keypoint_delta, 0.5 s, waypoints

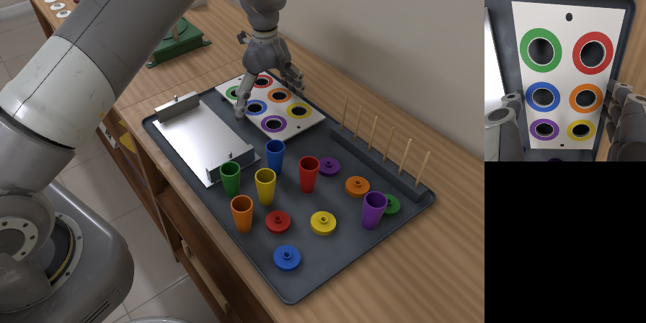R 26 650 832, 2 100 1, 83 -2 56, 146, tips 0 -86 177, 30 83 179, 0 83 179, -30 83 179. Camera 690, -4 73 68, 100 6 0

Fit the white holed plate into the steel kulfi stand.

R469445478512501508488501492t500511504i500494502m500494502r500493502
